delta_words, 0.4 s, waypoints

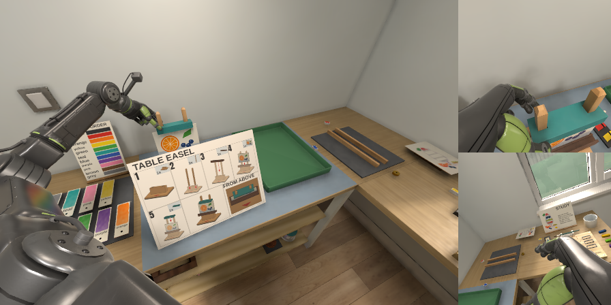R 441 164 96, -12 54 83, 99 5 11, 96, tips 15 -12 123, 21 106 124, 4 106 125, -13 107 122, -28 104 102. L -285 388 614, 56 83 4, 37 -22 -90, 56, tips 15 -11 124, 24 -82 125, 7 -82 125, -10 -40 66, -21 -39 59. Base. Head 29 41. Camera 627, 0 66 75, 100 0 0

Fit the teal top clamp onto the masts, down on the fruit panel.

R right 0 tipaway 0 L left 24 up 38 near 17 tipaway 0 close 1t500500500i500500500m500500500r500500500l500499500 B500500500
